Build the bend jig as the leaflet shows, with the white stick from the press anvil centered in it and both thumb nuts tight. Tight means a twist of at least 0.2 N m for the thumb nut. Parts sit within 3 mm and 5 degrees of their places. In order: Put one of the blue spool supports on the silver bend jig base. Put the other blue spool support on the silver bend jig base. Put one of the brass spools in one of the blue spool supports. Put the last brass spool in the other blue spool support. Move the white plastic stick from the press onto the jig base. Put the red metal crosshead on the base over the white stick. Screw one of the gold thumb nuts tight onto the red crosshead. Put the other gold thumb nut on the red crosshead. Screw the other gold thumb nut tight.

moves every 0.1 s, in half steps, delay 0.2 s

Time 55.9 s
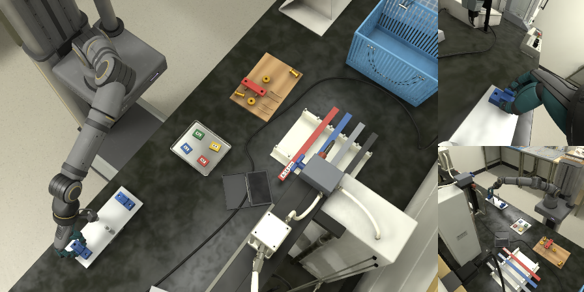C568 R401807292528594481436504423021t512522605i518554606m503556605e431749395

hold
R500504500t500504499i500498499m500498499
hold
Rt500505499
Rt500507498i500496499m500497499
Rt500505500i500500501
Rt500494501i499511502m500491492
Rt500484502i499525502m501480475
Rt500473499i497530498m502480462
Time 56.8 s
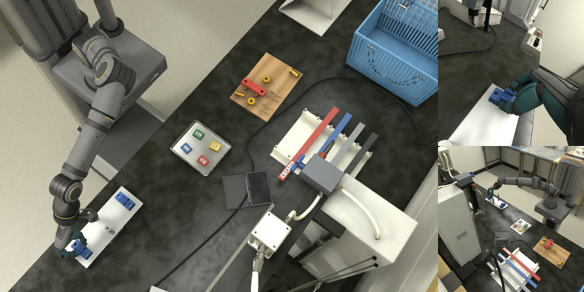C568 R401808292528594481436504423021t513522605i518555605m503556605e431749395

Rt501477498i496521497m502484466
Rt500483497i496512496
Rt500490498m500500491
Rt500495499
Ri500503499m500500497
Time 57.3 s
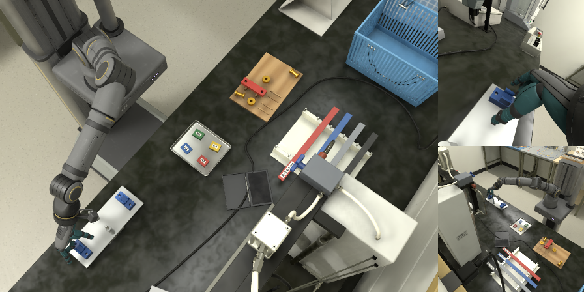C568 R401809293528594481436504423054t513495604i514585605m505537567e431749395

hold
R503486503500498500500
R508464508499494503500
R519434518498486505500
R531408532498478510500i500499500
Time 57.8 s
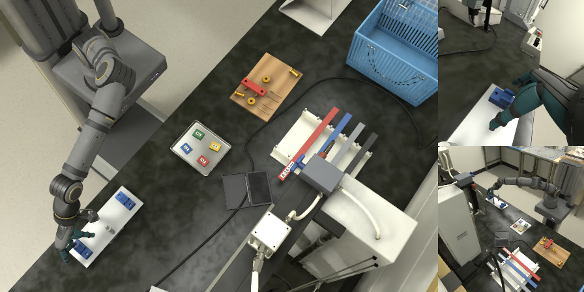C568 R401808293528594481436504423060t513490603i513588604m505537562e431749395

R548404551497470512500t500505501i500494501e514442568
R568414571496464517500t500511501i500489501
R581440587495460518500t500512501i500489500
R590468598495458518500t500512500
R595488605496456517500t500511500i500493499
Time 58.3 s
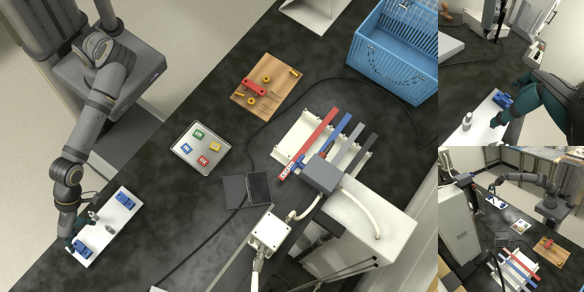C568 R408793300525595483448498415052t513495604i513581606m505537562e433740405

R599498608497456519500t500503500i500499500
R601502607497456519500t500508500i500492500m500500499e489460611
R601504609497458519500t500503500i500496500m500499500e489472607
R601504607497458519500m500500501e491480604
R599502608497458519500t500502500i500496500m500500501e490488602
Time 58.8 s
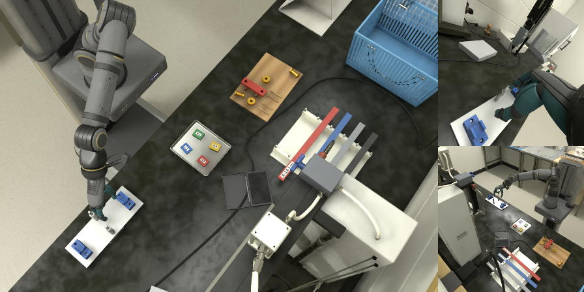C568 R426789319517597485476489404034t513508605i513571606m505537562e433728428

R599500608496456517500t500508499i500490499m500500498e493496599
R600500610496456517500t500501500i500501500m500500499e494504598
R600500610495458518500e495512596
R601500607495458518500m500500501e494518592
R601500607495458518500e492522588
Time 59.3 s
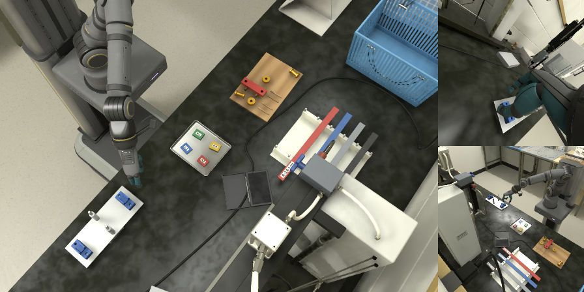C568 R446789340509599486506485401022t513515604i513561605m505536561e432726448

R599498608495458519500
R599500608495458519500
R599500608495458519500
R599500608496458517500
R598500606496458517500
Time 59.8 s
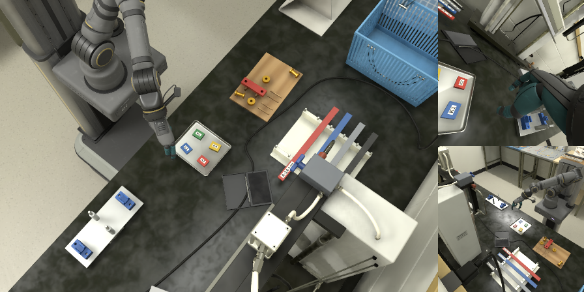C568 R466789362500599483535484408028t513512605i513567605m505536562e431730466

R598500606496456517500
R598500606496456517500
R598500606496458517500
R597500609496458517500
R596506607495458518500
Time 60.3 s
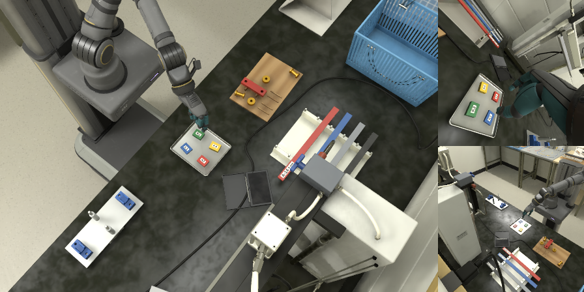C568 R486789382494598479562488423028t513512605i513567605m505536562e429735476

R596516607495456518500
R589532596496458517500
R578552584496462517500
R561562565497468514500e523516503
R545564548498474510500
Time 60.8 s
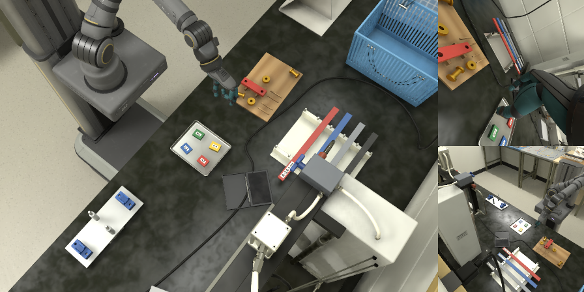C568 R505791403488596473583494444028t513512605i513567605m505536562e429738480

R526550530
R513530514
R504512505500496500500
hold
hold
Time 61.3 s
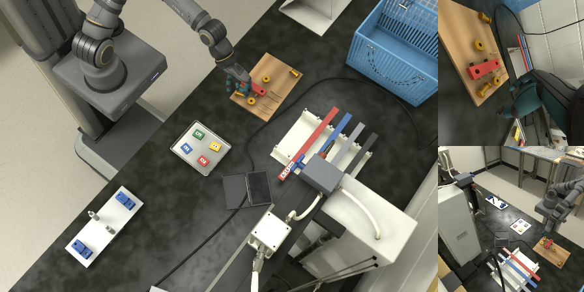C568 R514801413486594469591500458028t513512605i513567605m505536562e433741480

hold
hold
hold
R498500496
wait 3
R505508507t500502500i500499500
R511518519501498502500t500501500i500498500
R516528526
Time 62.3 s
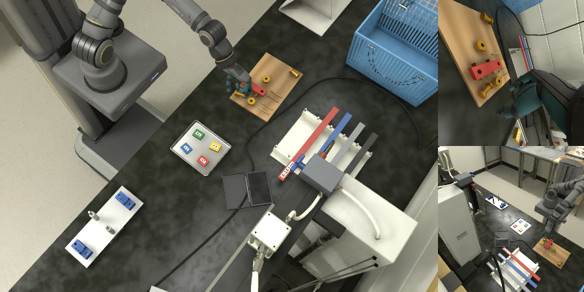C568 R514802413487594469591500459028t513512605i513567605m505536562e433740480

R513536525503496501500
R510538518
R504536509
R502532504
R500530500
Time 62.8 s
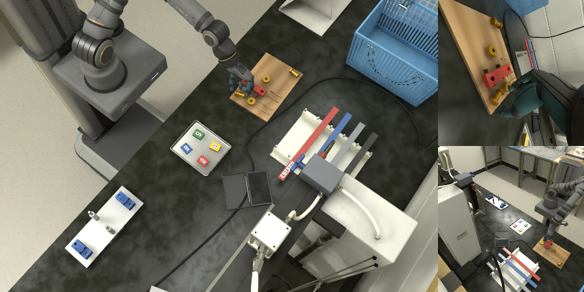C568 R517808418486594470592501461026t513513605i513565605m505536562e435743482

R499520498
hold
R499504498
Rt500503500i500497500
Rt500505500i500495500
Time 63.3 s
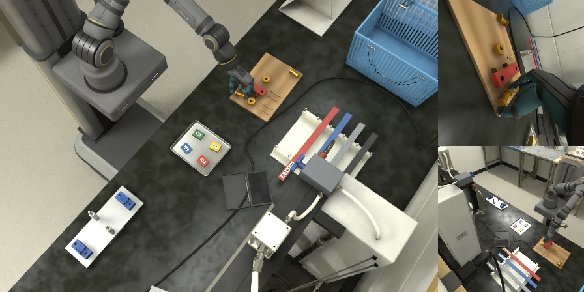C568 R517813418487594470592501461026t513513605i513565605m505536562e436744482

Rt500505500i500495500
Rt500505500i500496500
Rt500502500
Rt500507498i500492498m500500499
Rt501513497i501486497m500500497
Rt501516496i502484496
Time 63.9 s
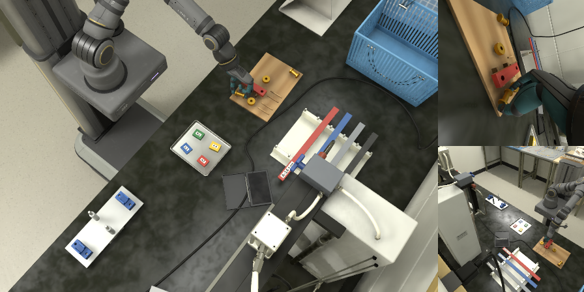C568 R517813418487594470592501461018t513518605i513561606m505536562e436744482

Rm500500497
Rt501516496i502485496m500500497
Rt501514497i501486497
Rt501513497i501487497m500500497
Rt500512497i501489497
